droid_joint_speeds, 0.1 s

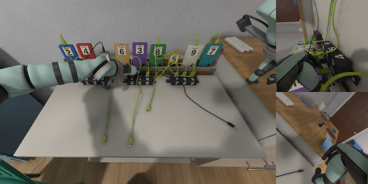R joints 157 83 -124 122 -132 139 -89, 445 -327 215, 0 0 -100, -1 -100 0, 15, tips 14 20 91, 14 59 92, 6 36 62. L joints 96 51 -82 90 -130 24 154, 687 29 54, 73 -5 -68, 0 100 -7, 6, tips 15 -25 90, 15 -50 92, 5 -38 53. Torso joints 120. Base. Head 0 33. Camera 239 -1 435, 64 0 -77, 0 -100 0

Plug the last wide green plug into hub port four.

[0.01, 0.00, 0.00, -0.01, 0.00, 0.00, -0.01, 0.81, 0.000, 0.000, 0.000, 0.000, 0.000, 0.000, 0.000, 0.000, 0.000, -0.07, -0.02, 0.09, -0.05, 0.08, 0.02, -0.16, 1.00, 0.000, 0.000, 0.000, 0.000, 0.000, 0.000, 0.000, 0.000, 0.000, -0.002, 0.000, 0.000, 0.00, 0.00, 0.00]
